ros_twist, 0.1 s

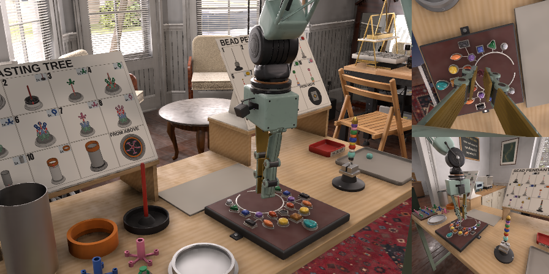R 639 -259 87, 2 1 -100, 93 -37 1, 17. Base. Camera 7 457 559, 72 -60 -34, -65 -76 -2

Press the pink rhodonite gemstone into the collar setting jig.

twist: {linear: {x: -0.123, y: -0.062, z: -0.055}, angular: {x: 0.02, y: 0.00, z: 1.02}}
gripper: {position: 0.008}
cmd_vel: {linear: {x: 0.000, y: 0.000}, angular: {z: 0.00}}
